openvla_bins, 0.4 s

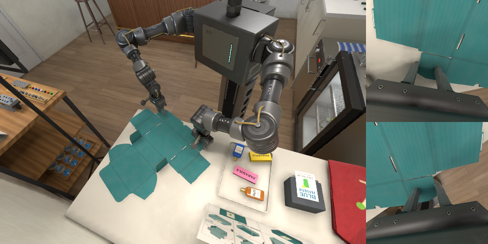R -141 -66 1109, 15 64 76, -67 -49 55, 41. L 100 125 942, 3 54 84, -69 -60 41, 41. Base. Camera 852, -8 -59 -80

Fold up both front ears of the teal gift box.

128 120 115 128 128 128 93 125 118 117 128 128 128 93 128 128 128
